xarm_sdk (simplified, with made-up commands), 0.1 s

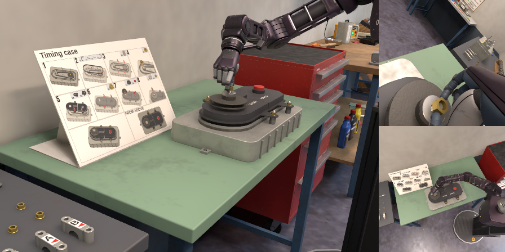R 548 -165 156, 3 1 -100, 72 70 3, 13, tips 16 20 91, 15 54 92, 5 38 53, -9 36 47, -18 35 43. Base. Camera 1226 805 455, -47 -82 -33, -88 48 7
arm.set_servo_cartesian([547.8, -165.3, 156.4, 178.4, 0.5, 134.2])
arm.set_gripper_position(139)
arm.move_thumb(15.6, 20.2, 90.9)
arm.move_index(15.5, 54.2, 92.2)
arm.move_middle(5.2, 37.7, 53.0)
arm.move_ring(-8.9, 36.0, 47.3)
arm.move_little(-18.4, 35.0, 43.2)
base.move(0.0, 0.0, 0.0)

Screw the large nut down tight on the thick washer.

arm.set_servo_cartesian([560.3, -174.9, 157.9, 179.8, 0.2, 134.2])
arm.set_gripper_position(133)
arm.move_thumb(14.6, 22.0, 90.9)
arm.move_index(15.0, 56.4, 92.2)
arm.move_middle(5.2, 37.6, 58.2)
arm.move_ring(-8.8, 34.3, 52.0)
arm.move_little(-17.4, 32.9, 47.3)
